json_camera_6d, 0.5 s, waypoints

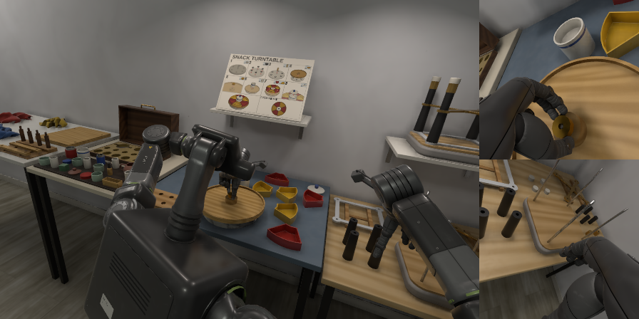R 383 219 621, -8 93 37, 91 -9 41, 96, tips 15 -12 123, 21 106 124, 4 106 125, -13 107 122, -28 104 102. L -30 140 1024, -8 93 37, 22 38 -90, 31, tips 15 -23 124, 24 -70 125, 6 -70 125, -10 -40 66, -21 -39 60. Base. Camera 594, 8 -93 -37
{"right": {"position": [0.383, 0.219, 0.621], "rotation": [-0.411, -0.367, 0.834, 0.908, -0.087, 0.410], "gripper": 0.096, "thumb": [0.015, -0.012, 0.123], "index": [0.021, 0.106, 0.124], "middle": [0.004, 0.106, 0.125], "ring": [-0.013, 0.107, 0.122], "little": [-0.028, 0.104, 0.102]}, "left": {"position": [-0.030, 0.140, 1.024], "rotation": [0.971, -0.007, 0.240, 0.225, 0.379, -0.898], "gripper": 0.031, "thumb": [0.015, -0.023, 0.124], "index": [0.024, -0.070, 0.125], "middle": [0.006, -0.070, 0.125], "ring": [-0.010, -0.040, 0.066], "little": [-0.021, -0.039, 0.060]}, "base": [0.000, 0.000, 0.000]}

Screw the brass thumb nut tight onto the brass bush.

{"right": {"position": [0.383, 0.219, 0.621], "rotation": [-0.412, -0.367, 0.834, 0.908, -0.087, 0.410], "gripper": 0.096, "thumb": [0.015, -0.012, 0.123], "index": [0.021, 0.106, 0.124], "middle": [0.004, 0.106, 0.125], "ring": [-0.013, 0.107, 0.122], "little": [-0.028, 0.104, 0.102]}, "left": {"position": [-0.030, 0.140, 1.024], "rotation": [0.973, -0.001, 0.229, 0.212, 0.377, -0.901], "gripper": 0.021, "thumb": [0.015, -0.028, 0.124], "index": [0.024, -0.065, 0.125], "middle": [0.006, -0.065, 0.125], "ring": [-0.010, -0.040, 0.065], "little": [-0.022, -0.040, 0.058]}, "base": [0.000, 0.000, 0.000]}
